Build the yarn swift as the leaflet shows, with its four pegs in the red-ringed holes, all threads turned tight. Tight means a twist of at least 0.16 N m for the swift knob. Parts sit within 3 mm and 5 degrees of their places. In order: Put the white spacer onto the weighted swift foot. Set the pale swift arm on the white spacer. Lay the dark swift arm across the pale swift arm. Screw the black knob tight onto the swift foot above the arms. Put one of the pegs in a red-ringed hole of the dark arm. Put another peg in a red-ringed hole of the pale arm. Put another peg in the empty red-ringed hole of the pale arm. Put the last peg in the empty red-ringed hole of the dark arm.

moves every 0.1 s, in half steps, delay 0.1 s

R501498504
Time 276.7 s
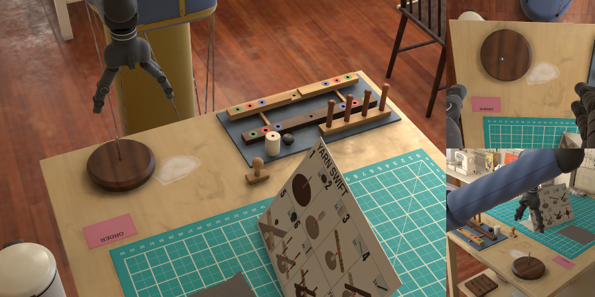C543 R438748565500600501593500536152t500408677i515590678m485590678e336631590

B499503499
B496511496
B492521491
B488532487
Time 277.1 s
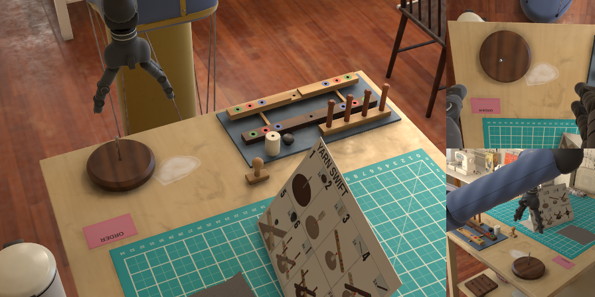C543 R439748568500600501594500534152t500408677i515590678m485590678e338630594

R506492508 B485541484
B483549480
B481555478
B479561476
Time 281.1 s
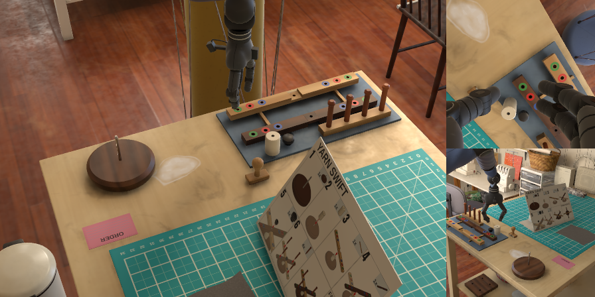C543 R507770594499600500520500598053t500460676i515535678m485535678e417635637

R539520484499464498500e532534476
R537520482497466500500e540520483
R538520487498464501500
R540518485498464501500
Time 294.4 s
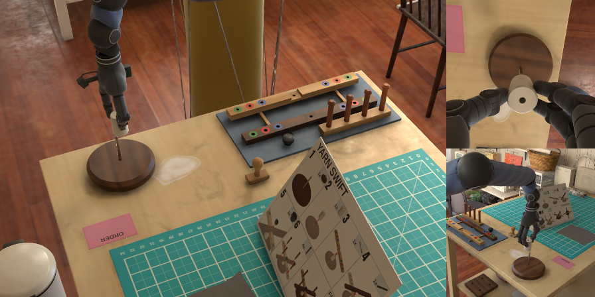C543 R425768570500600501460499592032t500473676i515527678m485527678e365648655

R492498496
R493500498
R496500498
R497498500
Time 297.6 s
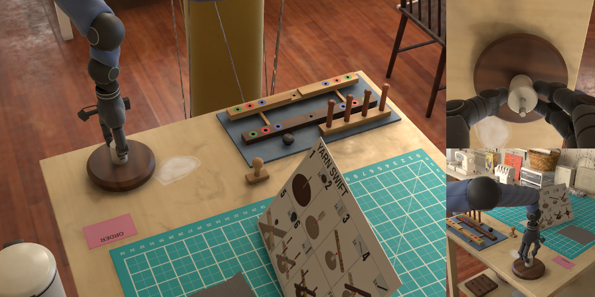C543 R423792569500600502460498592032t500472676i515527678m485527678e362667649

hold
R503498503500502500500t500507498i500494498m500495498
Rt500499500i500499500m500499500
R501498502500502500500t500498500i500501500m500501500
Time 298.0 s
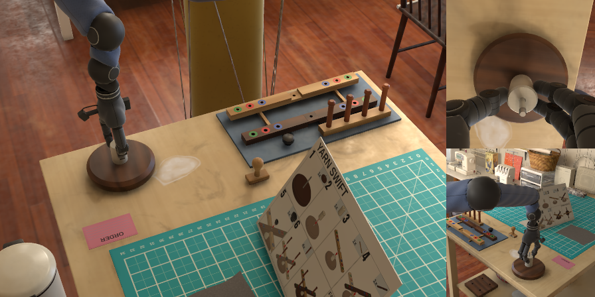C543 R423792569500600502461498592033t500472676i515527678m485527678e362667649

Rt500497500i500503500m500503500
Rt500497500i500504500m500504500
Rt500494500i500507500m500507500
R503496503
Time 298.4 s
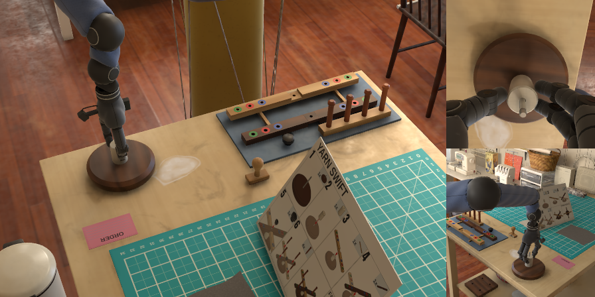C543 R423793568500600502461498592041t500468676i515532678m485531678e362668649

Rt500496500
R503486503
R503476503
R503458503
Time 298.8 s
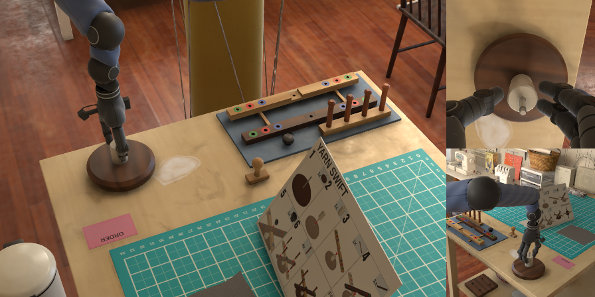C543 R423790569500600502461498592049t500464676i515535678m485535678e361667650

R503444503t500501500i500498500m500498500
R505440503t500502500
R511448507t500501500m500499500
R530460517t500503500i500497500m500498500
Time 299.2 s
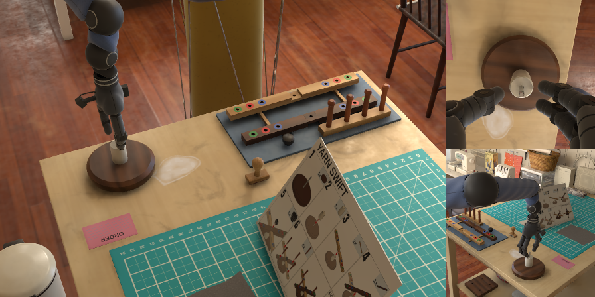C543 R423781569500600502461499592047t500465676i515534678m485534678e361663651

R551470531t500500501i500499500m500499500e518482493
R575480542
R593486550t500499500i500501500
R597492555
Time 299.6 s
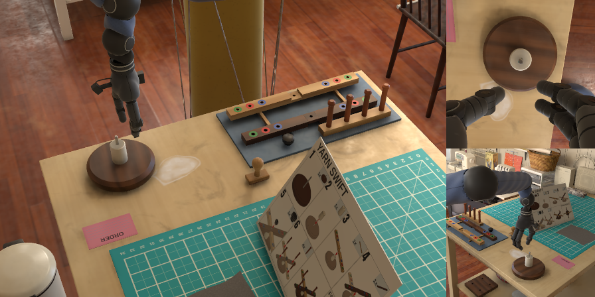C543 R438775577500600502461498592045t500465677i515533678m485533678e365658650

R598496557e535496476
R600500555e539496475
R600504555e542500473
R598506557e544504472
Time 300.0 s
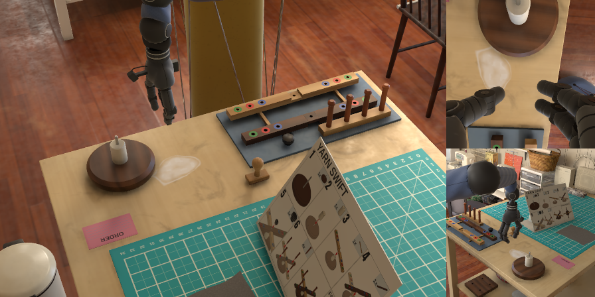C543 R456775587499600501461499592046t500465676i515533678m485533678e371657646

R600504555e548502471
R598504554e548504471
R601504557499498498500e557504469
R601506557e560504469
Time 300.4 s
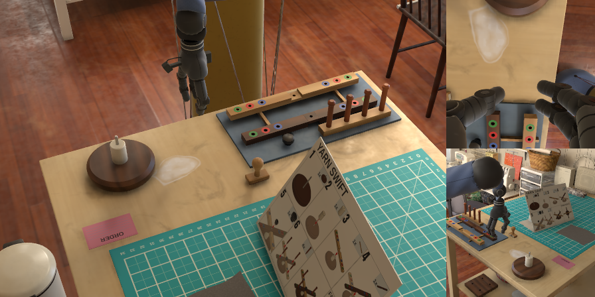C543 R477777598499600501461499592046t500465676i515533678m485533678e382656640

R600504555e566504470
R598504557e570504471
R597504555e572506472
R599506558e578508472
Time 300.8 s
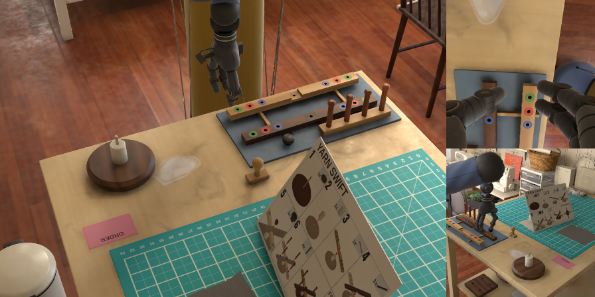C543 R498779610499600501461499592046t500465676i515533678m485533678e397656634

R601504557e579508474
R600504555e582508477
R600506555e586508479
R601508557499500498500e591508482
